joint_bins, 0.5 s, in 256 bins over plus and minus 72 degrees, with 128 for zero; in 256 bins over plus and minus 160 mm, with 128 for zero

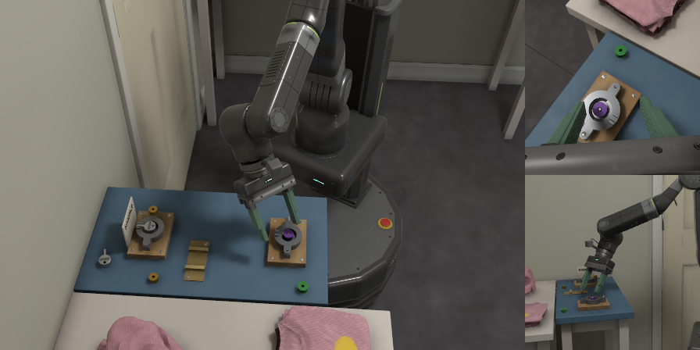R joints -11 22 90 36 52 107, 532 143 849, 23 52 -82, 91 -41 0, 68. Torso joints 253. Base. Camera 1190 514 1792, -58 -37 -72, -53 85 0

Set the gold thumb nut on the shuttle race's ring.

136 148 94 106 162 112 68 128 128 128 128
